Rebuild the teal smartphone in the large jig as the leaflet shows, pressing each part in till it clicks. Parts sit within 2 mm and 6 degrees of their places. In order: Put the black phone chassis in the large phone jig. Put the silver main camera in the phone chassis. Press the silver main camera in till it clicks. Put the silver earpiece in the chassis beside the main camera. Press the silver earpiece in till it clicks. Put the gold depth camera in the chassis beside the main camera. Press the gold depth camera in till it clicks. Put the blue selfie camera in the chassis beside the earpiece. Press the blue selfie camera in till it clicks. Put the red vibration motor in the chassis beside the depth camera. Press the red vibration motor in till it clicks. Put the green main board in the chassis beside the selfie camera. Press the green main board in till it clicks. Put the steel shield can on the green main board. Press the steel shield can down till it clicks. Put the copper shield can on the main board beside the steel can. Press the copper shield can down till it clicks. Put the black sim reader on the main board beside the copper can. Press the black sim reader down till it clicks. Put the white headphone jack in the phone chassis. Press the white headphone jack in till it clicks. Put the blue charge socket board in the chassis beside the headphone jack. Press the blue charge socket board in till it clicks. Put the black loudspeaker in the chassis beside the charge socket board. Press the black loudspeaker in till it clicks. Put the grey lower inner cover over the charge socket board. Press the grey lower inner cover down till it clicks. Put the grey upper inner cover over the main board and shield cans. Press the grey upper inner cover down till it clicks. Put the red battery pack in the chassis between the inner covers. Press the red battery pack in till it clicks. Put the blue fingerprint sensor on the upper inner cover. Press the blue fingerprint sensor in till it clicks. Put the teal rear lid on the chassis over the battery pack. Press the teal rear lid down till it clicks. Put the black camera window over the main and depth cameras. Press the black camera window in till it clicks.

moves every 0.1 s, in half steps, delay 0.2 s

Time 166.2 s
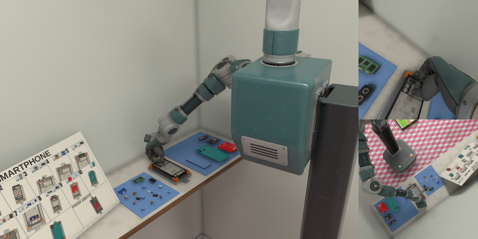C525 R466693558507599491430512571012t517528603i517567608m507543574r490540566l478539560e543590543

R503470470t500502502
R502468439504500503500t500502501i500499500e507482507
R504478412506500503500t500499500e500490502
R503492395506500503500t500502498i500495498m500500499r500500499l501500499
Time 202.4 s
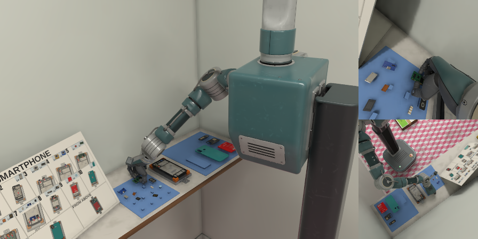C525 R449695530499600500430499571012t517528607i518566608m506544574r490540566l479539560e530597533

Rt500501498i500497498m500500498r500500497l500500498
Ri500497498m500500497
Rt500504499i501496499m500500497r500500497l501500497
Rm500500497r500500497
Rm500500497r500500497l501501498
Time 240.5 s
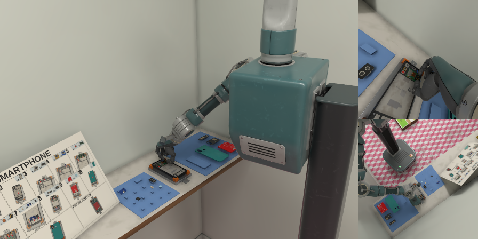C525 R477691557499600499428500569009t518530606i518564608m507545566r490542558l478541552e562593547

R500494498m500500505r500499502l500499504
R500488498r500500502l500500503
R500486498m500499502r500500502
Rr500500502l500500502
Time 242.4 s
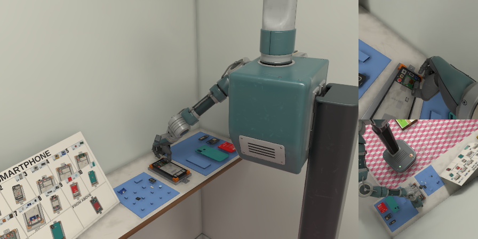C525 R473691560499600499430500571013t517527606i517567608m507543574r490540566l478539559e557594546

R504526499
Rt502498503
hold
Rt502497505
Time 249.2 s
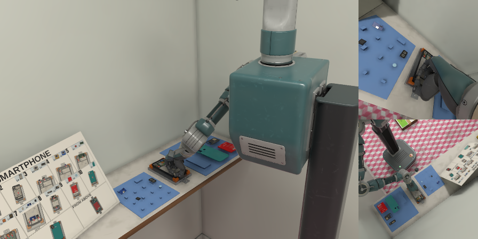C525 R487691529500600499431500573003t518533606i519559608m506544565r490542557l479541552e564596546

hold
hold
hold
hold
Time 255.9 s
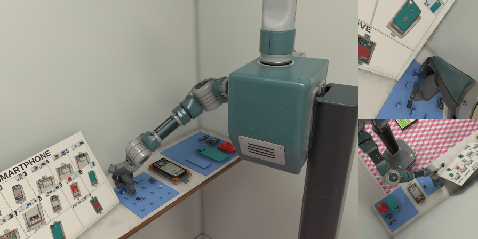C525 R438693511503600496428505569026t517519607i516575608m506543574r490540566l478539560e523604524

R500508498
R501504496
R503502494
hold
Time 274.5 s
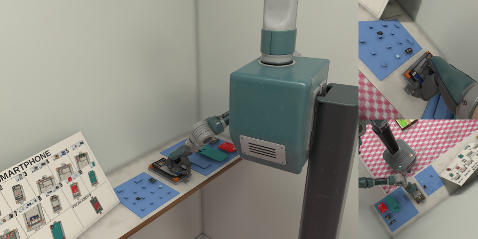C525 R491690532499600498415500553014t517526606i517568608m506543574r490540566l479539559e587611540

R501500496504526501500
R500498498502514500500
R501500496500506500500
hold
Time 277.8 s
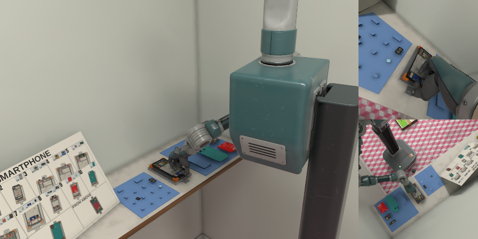C525 R491690533499600499430500571014t517526606i517567608m506543574r490540566l479539559e584615538

hold
hold
R500506498
R500510498
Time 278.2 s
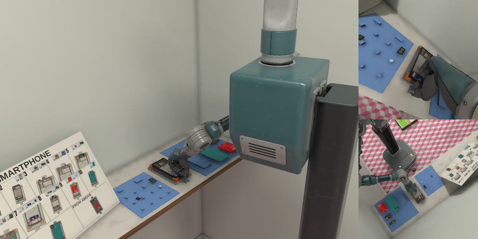C525 R491690531499600499430500571014t517526606i517567608m506543574r490540566l479539559e584615538

R501510496
hold
R501500496500500498500
hold
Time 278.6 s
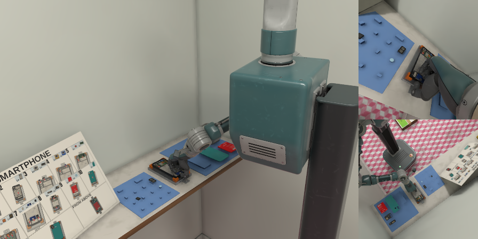C525 R491691531499600500430499571014t517526606i517568608m506543574r490540566l479539559e584616537

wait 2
R503500496
hold
R505500495
R505500495
hold
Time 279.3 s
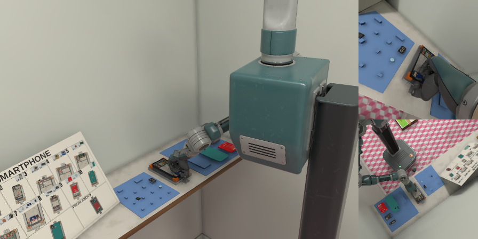C525 R491691531499600500430500571015t517526606i517568608m506543574r490540566l479539559e584616537

Ri500497499
hold
R503500496
R500494498
R502488498i500496499
R501488506
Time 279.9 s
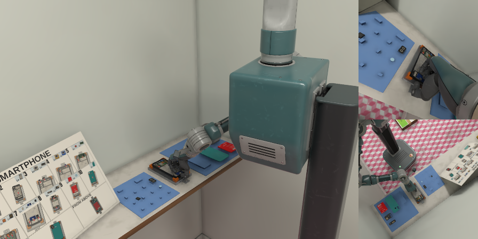C525 R491691531500600500430500571015t517526606i517569608m506543574r490540566l479539559e584616537

R501490516i500500501
hold
Ri500502500
R500498498
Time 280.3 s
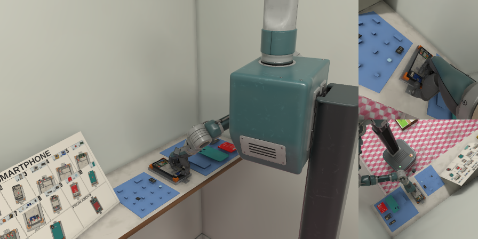C525 R492689534500600500430500571014t517526606i517566608m506543574r490540566l479539559e585614538

hold
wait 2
R514502488
R528502478
R528504478
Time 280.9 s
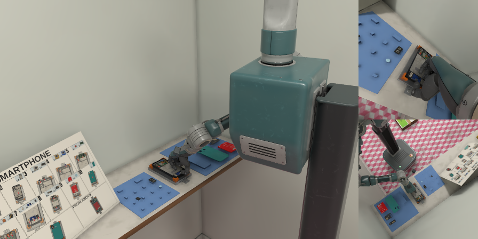C525 R492689533500600500430500571014t517526606i517568607m506543574r490540566l479539559e585614538

R516504486
R507508493
R503510496
R503518496
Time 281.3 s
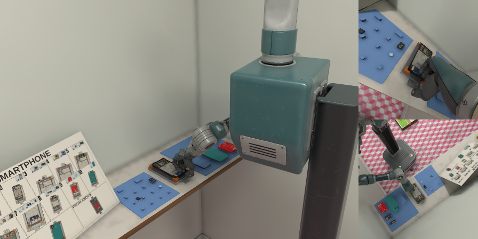C525 R496690530499600500430500571014t517526606i517568607m506543574r490540566l479539559e588614538

R503528496
R505530495500500500500i499501502e494508497
R507532493i499502505
R508528491499500496500
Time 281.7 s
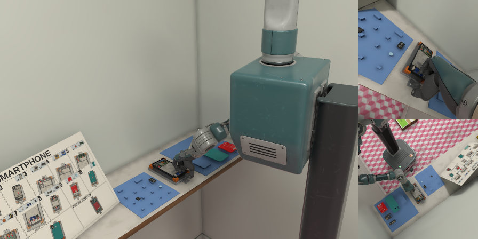C525 R495692531498600501430498571013t517526606i518565603m506543574r490540566l479539559e588615537

Ri498504508
Ri498505509
hold
R510528489i498506509
R510532489i497507509
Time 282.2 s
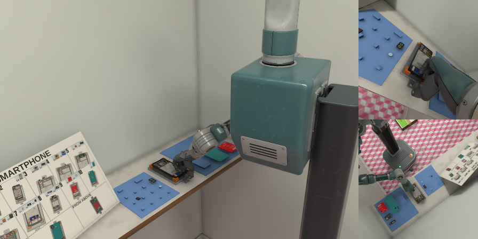C525 R495692531496600501430497572012t517526606i518564603m506543574r490540566l479539559e588615537

R510536489i497508510
R510538489
R510540489i497509511
Ri497510511
hold
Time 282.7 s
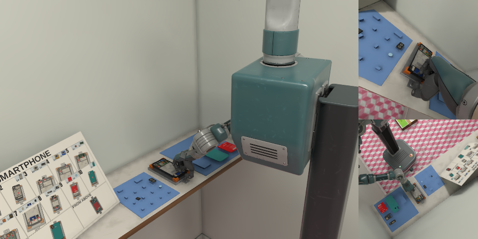C525 R495692531496600502430496572012t517526606i518564603m506543574r490540566l479539559e588615537

Ri497511511
R510534489
R510508489
R508484491i497511510
R496484501
R482492513i498508504
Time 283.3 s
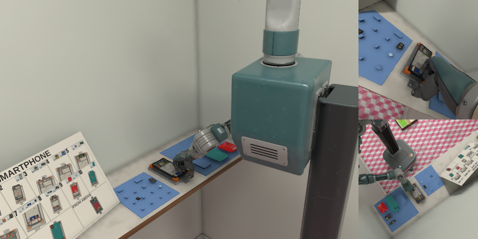C525 R496691530497600501430497571014t517526606i517568609m506543574r490540566l479539559e588614538

R473498514i500498498
R478498511i501494495
R487500504i502493494
R496500501
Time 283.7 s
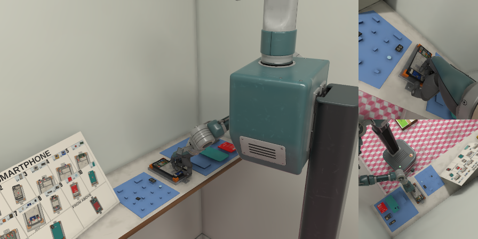C525 R492689533499600500430500571017t517526606i516574612m506543574r490540566l479539559e585614538

hold
Ri500499500
hold
hold
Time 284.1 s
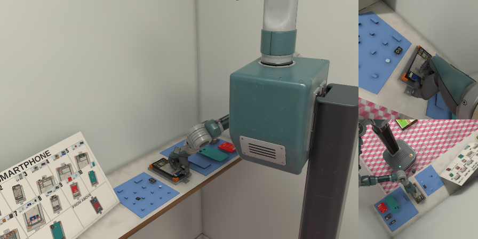C525 R491689534499600500430500571014t517526606i517568608m506543574r490540566l479539559e585615538

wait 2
R501492496t500501500
R497486493t501504499i501496498m500500499r500500499
R479488480500498500500t500501500i500498500m500500501r500500501
R457494463500496500500t500502499i500497499m499500500r499500500e459514493
R432498442500492500500t501508498i501493498m500500498r500500498l500500498e435526485
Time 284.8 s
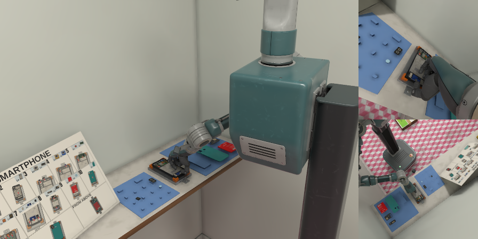C525 R491688533499600500430500571011t517528606i518566607m506543574r490540565l479539559e584615538

R418498430500492500500t500499500i500499500m500501500r499500500l501500500e420532479
R411500423500490500500t501504499i501495499m500500499r500500499l500500499e411538471
R411498423502492500500t500497502i500503502m500500502r500500501l500500501e410534465
R411498423502492500500l500500501e409528461
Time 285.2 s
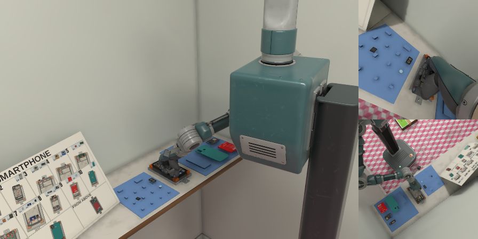C525 R477688522499600499427500568007t518531605i518562606m506544573r490540565l479539559e569621534

R413502423500490500500i499503501r500500501
R424510433500490500500
R438520445500492502500
R463526466500494502500
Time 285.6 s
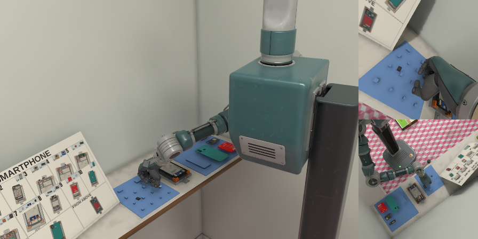C525 R459688507500600500422500563009t518530606i518564608m506543574r490540566l478539559e551626526

R483528483500494502500
R495518495
hold
R501500496
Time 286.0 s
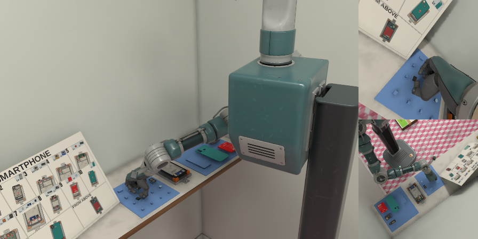C525 R452693502499600499420500559009t518530606i518564608m506543574r490540566l478539560e547628521

hold
hold
hold
R500508498
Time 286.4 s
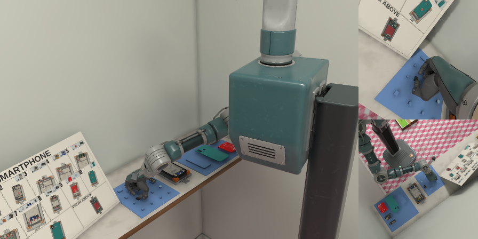C525 R452694501499600499420499559009t518530606i518564608m506543574r490540566l478539560e547629521

R500516498
R501516496
R501510496
hold
hold
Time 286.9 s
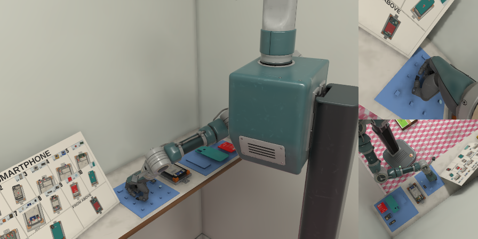C525 R452696501499600499420500559009t518530606i518564608m506543574r490540566l478539560e547630520

R500500498
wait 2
Rt500505500i501495500
hold
Ri501495500
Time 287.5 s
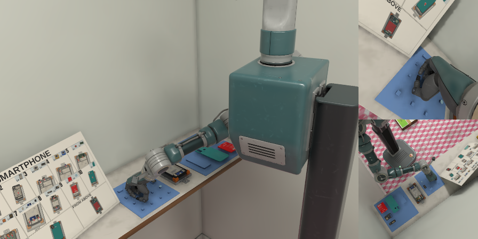C525 R452697501499600499420500559008t518531607i518563608m506543574r490540566l478539560e547630520

Rt500501500
Rt500499499i500498499m500500499
Rt500501498i500496498m500500497r500500497l501500497
Ri500497498
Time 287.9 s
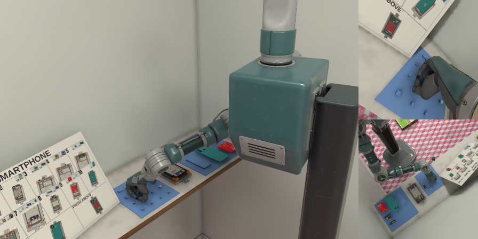C525 R452697501499600499420499559004t518533607i518560608m506543574r490540566l478539560e547630520

Rt501504498i501496498m500500497r500500497
Rm500500497r500500497l501500497
Rm500500497
Rm500500497r500500497
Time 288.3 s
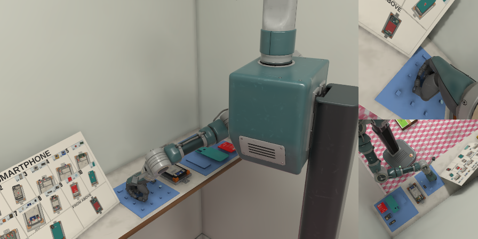C525 R452697501499600499420500559004t518533606i519560608m506543570r490540562l479539556e547630520

R500498498m500500497l500501498
R500492498e495492507
R502482498m500501497r500501498
R509464506
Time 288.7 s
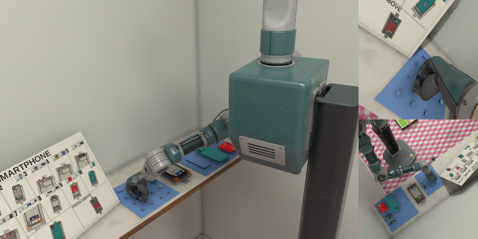C525 R452696501499600499420500559004t518533606i519560608m506544567r490540559l479540553e547629521

R520452513500504498500r500501499l500501499
R543454535500506498500
R566470553500508500500
R582486568500508500500r499501499e581472548
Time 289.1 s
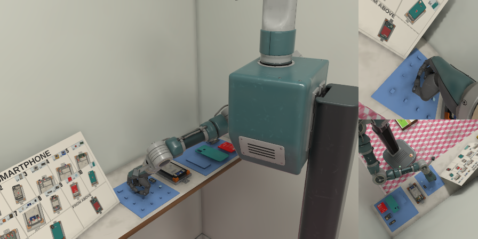C525 R456688505499600500421500561004t518533606i519560608m506544564r490541558l479541552e550626525

R586496571500508500500e584468544
R586500571500506498500e583468538
R584502568500506498500e586468532
R584498568500508500500e582462530
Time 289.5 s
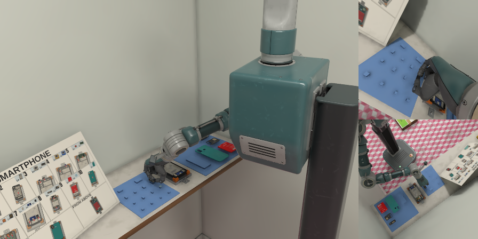C525 R473687519499600500424500565004t518533606i519560608m506544564r490542557l478541552e568621534

R582500568500508500500
R575502561500508500500
R563508551500508500500
R541512533500506500500
